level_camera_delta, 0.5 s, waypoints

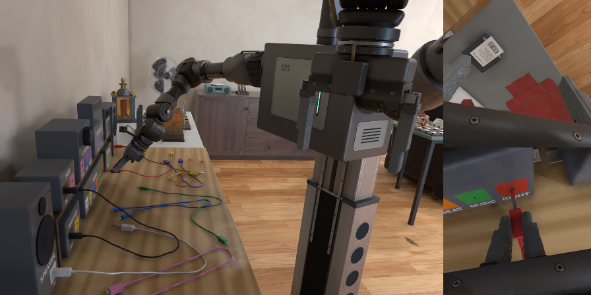R -380 480 1205, -65 75 -11, -16 0 99, 14. L 171 120 412, 0 100 0, 77 0 -64, 110. Base. Camera 534, 2 29 96, 100 -6 0

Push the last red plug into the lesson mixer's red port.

R492500499500500500486 L499500501 B500500500
